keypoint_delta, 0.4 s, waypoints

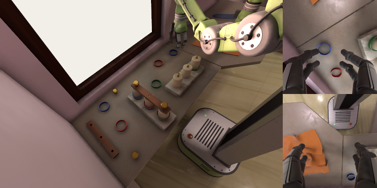R 466 465 667, 0 100 0, -69 0 -73, 126, tips 18 -74 147, 18 74 147, -18 74 147, -18 -74 147. L 174 514 736, 0 100 -2, 29 -2 -96, 56, tips 19 36 146, 18 -36 146, -18 -36 146, -18 36 146. Base. Camera 603, -7 81 58, 100 9 0

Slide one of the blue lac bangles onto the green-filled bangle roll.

R500500501500501499500500499 L490534519501501500498498509t500500500i500500500m500500500r500500500 B500500500
